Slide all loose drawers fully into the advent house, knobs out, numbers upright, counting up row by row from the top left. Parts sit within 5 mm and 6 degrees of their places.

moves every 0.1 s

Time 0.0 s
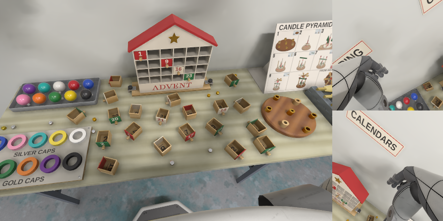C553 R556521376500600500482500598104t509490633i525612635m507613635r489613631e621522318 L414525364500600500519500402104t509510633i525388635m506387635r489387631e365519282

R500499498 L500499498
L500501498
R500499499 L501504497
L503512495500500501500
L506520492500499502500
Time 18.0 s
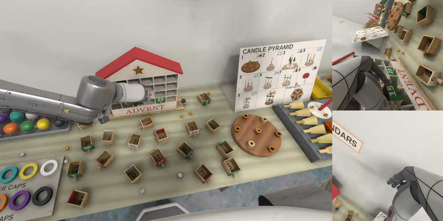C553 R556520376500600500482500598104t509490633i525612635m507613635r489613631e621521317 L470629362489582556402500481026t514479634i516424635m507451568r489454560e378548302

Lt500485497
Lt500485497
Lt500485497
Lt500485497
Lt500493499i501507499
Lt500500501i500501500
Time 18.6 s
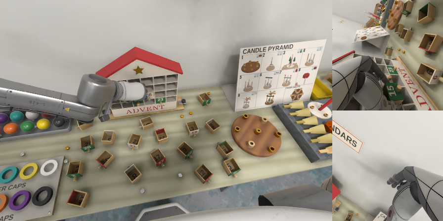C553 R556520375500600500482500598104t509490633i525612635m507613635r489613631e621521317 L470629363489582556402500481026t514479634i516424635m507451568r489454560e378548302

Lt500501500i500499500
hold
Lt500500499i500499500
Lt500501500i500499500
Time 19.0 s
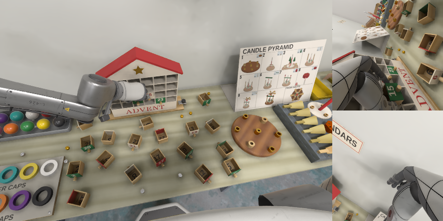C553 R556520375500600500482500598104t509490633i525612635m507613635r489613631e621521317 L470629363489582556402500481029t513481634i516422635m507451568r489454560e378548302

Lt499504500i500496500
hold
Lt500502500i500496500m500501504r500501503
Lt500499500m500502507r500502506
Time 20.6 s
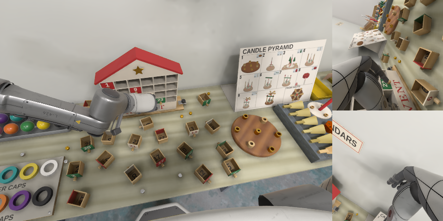C553 R556520375500600500482500598104t509490633i525612635m507613635r489613631e621521317 L480634354489582556402500481034t513484634i516415635m507453580r489457571e383554306

L498498512
L497499512
L497499511
L498499509
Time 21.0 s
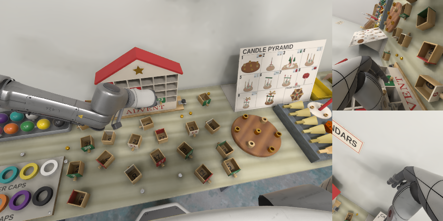C553 R556520375500600500482500598104t509490633i525612635m507613635r489613631e621521317 L479634359489582556402500481034t513484634i516415635m507453580r489457571e384554307

L498499507
hold
hold
hold
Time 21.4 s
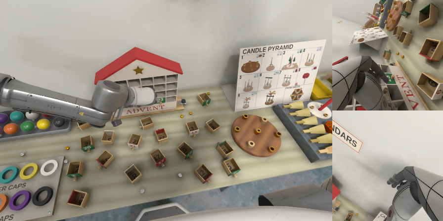C553 R556520375500600500482500598104t509490633i525612635m507613635r489613631e621521317 L479634361489582556402500481034t513484634i516415635m507453580r489457571e384553307

L500498495t500503500i500497500
L502496490t499504500
L508492486t500503500
L516489485
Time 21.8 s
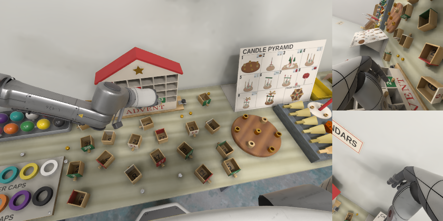C553 R556520375500600500482500598104t509490633i525612635m507613635r489613631e621521317 L481632358489582556402500481038t512487634i516412635m507453580r489457571e384553307

L529491484500499500500e524498516
L541496483500497500500e535503522
L550499481500497500500e545509525
L554500480500496500500e550513524
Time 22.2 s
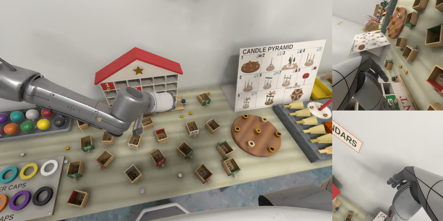C553 R556520376500600500482500598104t509490633i525612635m507613635r489613631e621521317 L498631351487583555403500477038t512487634i516412635m507453580r489457571e396554315

L555500479500496500500e554513522
L554500479500497500500e556513518
L552500480500498500500e554512514
L548501481e551511510
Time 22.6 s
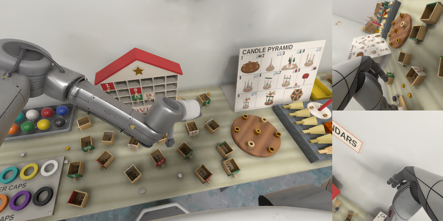C553 R556521375500600500482500598104t509490633i525612635m507613635r489613631e621521317 L520631343484583554404500473038t512487634i516412635m507453580r489457571e419559323

L537507484e540514505
L527512489e529517501
L514516494e517516499
L506517496
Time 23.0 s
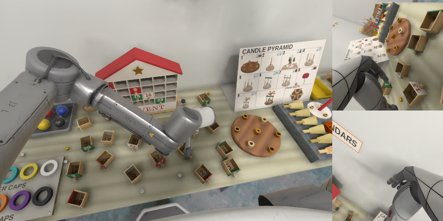C553 R556520375500600500482500598104t509490633i525612635m507613635r489613631e620521318 L530637340484583554404500473038t512487634i516412635m507453580r489457571e432565324

L501510498
hold
hold
L499506498
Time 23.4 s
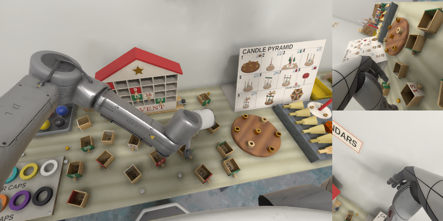C553 R556520375500600500482500598104t509490633i525612635m507613635r489613631e620521318 L531639339485583554404500473038t512487634i516412635m507453580r489457571e433567323

L499514499500499500500
L500523499
L500528499t500499500i500502500
L499530498500500499500t501495500i500505500e502521494
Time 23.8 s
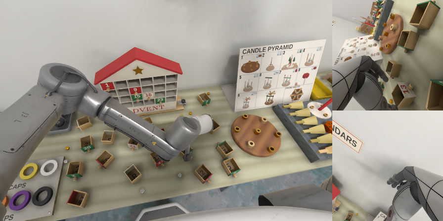C553 R556520375500600500482500598104t509490633i525612635m507613635r489613631e620521318 L531649339484583554404500472037t513486634i516413635m507453580r489457571e433574322

L499528498t501492500i500509500e502519494
L499521499t502490500i500510500e502515495
L499515499t501492500i500505500e501513495
L499507499t501497500i500505500e500507497
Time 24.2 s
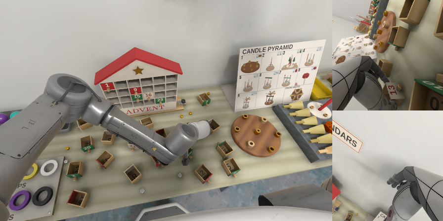C553 R556520375500600500482500598104t509490633i525612635m507613635r489613631e620521318 L531657339484583554404500472026t514478634i516420636m507453580r489457571e434581320

Lt500500499i501505499
Lt500495499i501511498m500500497r500500497
Lt501489498i502515497
Lt500487498i501512498m500500496r500500497
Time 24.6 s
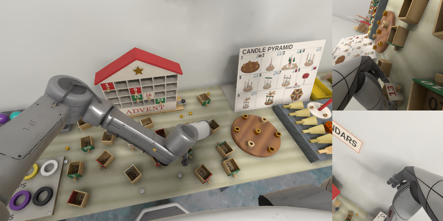C553 R556521375500600500482500598104t509490633i525612635m507613635r489613631e621522317 L531658339485583554404500472025t514480634i517424635m507453577r489457569e434582319

Lt501484497i501513497m500500497r500500497
Lt501484497m500500497r500500497
Lt501484497i501514497m500500497r500500497
Lt501485497m500500497r500499497
Lt501485497m500500497r500499497
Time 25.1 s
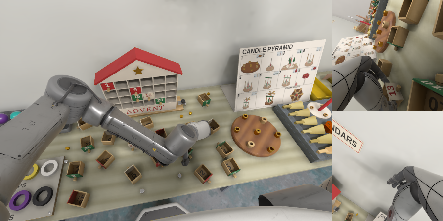C553 R556520375500600500482500598104t509490633i525612635m507613635r489613631e621521318 L531658339485583554404500472025t514479634i516424635m507453573r489457565e434582319

Lt501485497m500500497r500499497
L499493499t501486498m500500497
L499485499t501486498m500499497r500499498
L495476499t501485498
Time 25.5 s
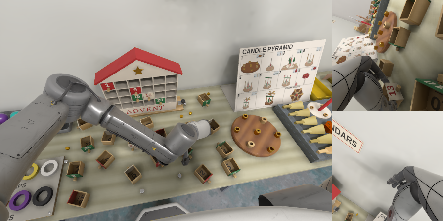C553 R556520375500600500482500598104t509490633i525612635m507613635r489613631e621521317 L531655339485583554404500472025t514479634i516424635m507453569r489455562e433580320

L490471499499499500500t501485497m500499499r500498499
L480471500t500485497e481474506
L470475501498499500500t500485497
L459480501497499500500t500486497
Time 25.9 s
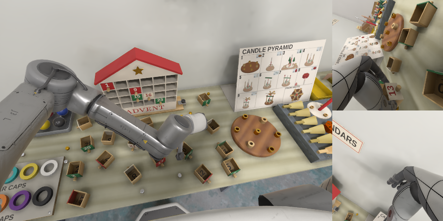C553 R556520375500600500482500598104t509490633i525612635m507613635r489613631e620521318 L523644339484584552404500471025t514479634i516423635m507452568r489454561e426571322

L451484501497498499500t500485497e452480494
L446487501497498499500t500485497
L446488502497498499500t500485497
L446489502497498500500t500485497
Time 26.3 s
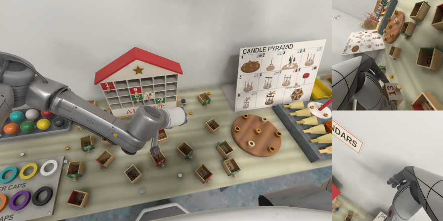C553 R556520375500600500482500598104t509490633i525612635m507613635r489613631e621521317 L503638340485586548405501469025t514479634i516423635m507452568r489454561e405563317

L446489502496498500500t500485497e451477479
L446488501496498499500t500485497e451475475
L446488501497498499500t500485497e453474472
L447489501497498499500t500485497
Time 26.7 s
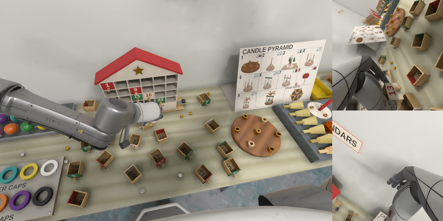C553 R556520375500600500482500598104t509490633i525612635m507613635r489613631e621521317 L484635341485588544406500467025t514479634i516423635m507452568r489454561e384554307

L447488502497498500500t500485497
L447489502496498500500t500485497
L450489503496498499500t500485497
L458490504497498499500t500485497
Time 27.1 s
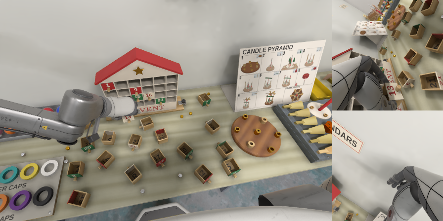C553 R556521376500600500482500598104t509490633i525612635m507613635r489613631e621522317 L460630342485591539407500464025t514479634i516423635m507452568r489454561e368545293

L466492506t500485497
L477495508499499500500t500485497
L486497509t500485497
L494498506t500485497
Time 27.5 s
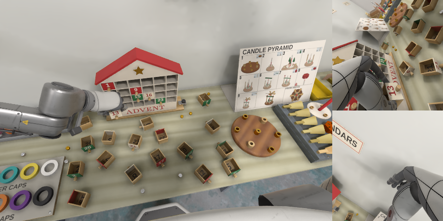C553 R556520376500600500482500598104t509490633i525612635m507613635r489613631e621522318 L450628345485592537407500463025t514479634i516423635m507452568r489454561e364539286

L498499502t500485497
Lt499485497
Lt499485497
Lt499485497
Lt499485497
Lt499485497
L501500498t499485497
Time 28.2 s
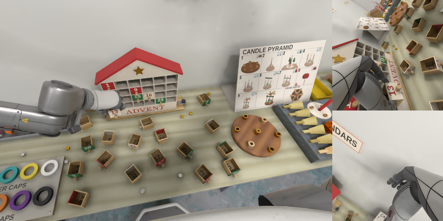C553 R556520376500600500482500598104t509490633i525612635m507613635r489613631e621522317 L449628346485592537407499463025t514479634i516423635m507452568r489454561e364539286

Lt499485497
Lt499485497
Lt499485497
Lt499485497i503515497
L499499501t499485497e503497503
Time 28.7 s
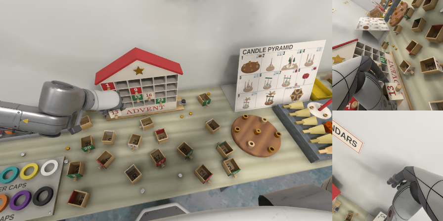C553 R556520376500600500482500598104t509490633i525612635m507613635r489613631e621522317 L450628346485592537407499463025t514479634i516423635m507452568r489454561e364539286

L498499504t499485497e504496504
L498499508t499485498
L498499509t499485497
L498499508t499485497
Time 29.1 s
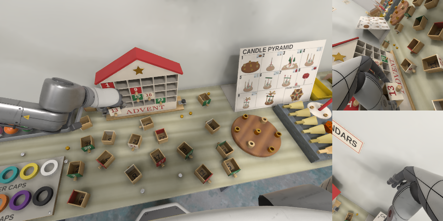C553 R556520376500600500482500598104t509490633i525612635m507613635r489613631e621521317 L449628349485592537407499463025t514479634i517424635m507452568r489454561e365538287

L499499506t499485497i501514497
L499498504t499485497
L500497502501500500500t499485497
L499498500503503501500t499485497
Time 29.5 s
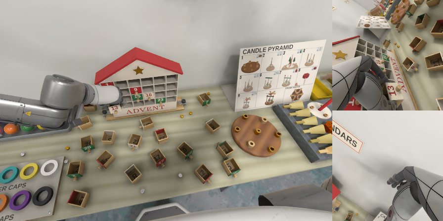C553 R556520376500600500482500598104t509490633i525612635m507613635r489613631e621521317 L449627351485591537407500463025t514479634i517424636m507452568r489454561e365537288

L498501499506506502500t499485497
L496503499509509503500t499485497
L495504499510510503500t499485497
L495503501509509502500t499486497
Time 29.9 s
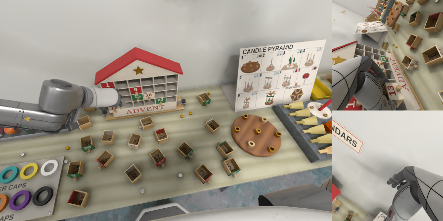C553 R556520376500600500482500598104t509490633i525612635m507613635r489613631e621521317 L448628351486586549404499473025t514479634i517424636m507452568r489454561e363541285

L496503503506506501500t499485497
L496502506503503500500t500485497
L497501510t500485497
L497500512t500485497
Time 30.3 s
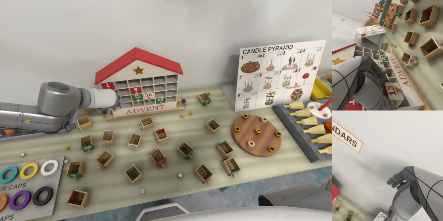C553 R556520376500600500482500598104t509490633i525612635m507613635r489613631e621522318 L446629355488583554402500479025t514479634i517424636m507452568r489454561e362544284

L498499511t500485497
L498499507501500500500t500485497
L500499503t500485497
Lt500485497
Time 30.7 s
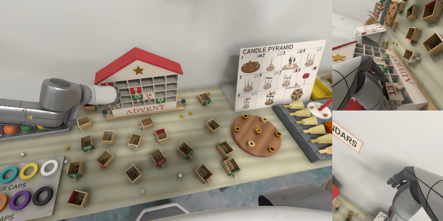C553 R556520376500600500482500598104t509490633i525612635m507613635r489613631e621521317 L445629358488583554402500479025t514479634i517423636m507452568r489454561e362544285

Lt500485498
Lt500486498
Lt500493499i501507499
Lt500500499i500500501
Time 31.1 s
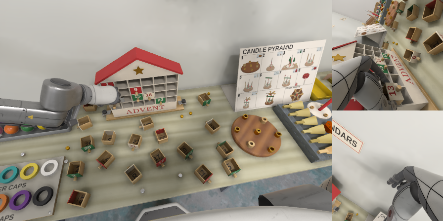C553 R556520376500600500482500598104t509490633i525612635m507613635r489613631e621521317 L446629358488583555402500479025t514479634i517423636m507452568r489454561e363545285

Li500499500
Lt500501500
Li500499499
Lt500501500
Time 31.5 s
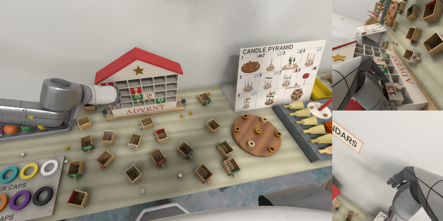C553 R556520376500600500482500598104t509490633i525612635m507613635r489613631e621521317 L446629358488583555402500479028t513481634i517422636m507452568r489454561e363545285

Lt499504500i500495500m500500501
Li500495500m500501506r500500504
Lt500502500r500501506
Lt500499500i499498500m500500507r500504508
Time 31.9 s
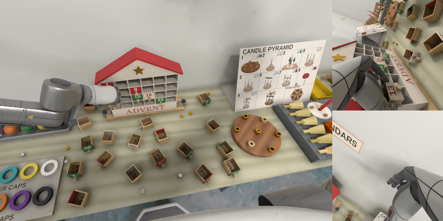C553 R556520376500600500482500598104t509490633i525612635m507613635r489613631e621521317 L446629358488583555402500479033t513484634i517417636m507453571r489454563e363545285

L500499496t500499500i499498500m500500506r500502509
L501499490m500500506r500502509
L502500483r500500504
L503502477r500500499
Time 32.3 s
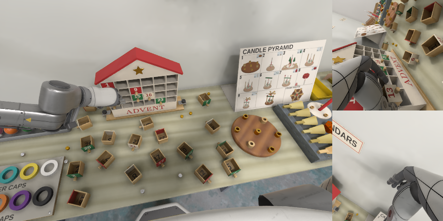C553 R556520376500600500482500598104t509490633i525612635m507613635r489613631e621521317 L446629355488583555402500479034t513484634i516415635m507453580r489457574e361545283

L500504477
L496506481
L489508487
L483508492
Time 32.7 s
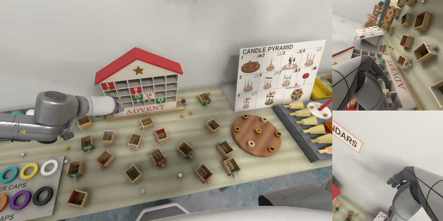C553 R556520376500600500482500598104t509490633i525612635m507613635r489613631e621522318 L445631348488583555402500479034t513484634i516415635m507453580r489457572e358548279

L481506496
L484503499
L490500503
L495499508
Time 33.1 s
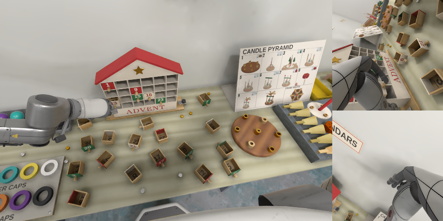C553 R556520376500600500482500598104t509490633i525612635m507613635r489613631e621522318 L438633347488583555402500479034t513484634i516415635m507453580r489457572e356549274

L498499512
L498499513
L498499511
L498499510500500500500
